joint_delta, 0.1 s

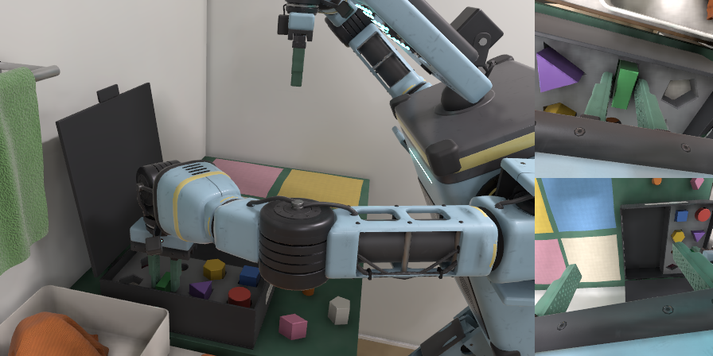R joints 161 32 -90 94 -50 109 -111, 406 -149 443, 0 0 -100, 0 100 0, 110. L joints 115 13 -94 61 90 -85 -52, 625 94 80, 0 0 -100, 99 -16 0, 28. Torso joints 397. Base. Camera 423 823 629, 3 -92 -40, -100 -6 6

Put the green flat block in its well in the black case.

L502501501501501497500500 B500500500
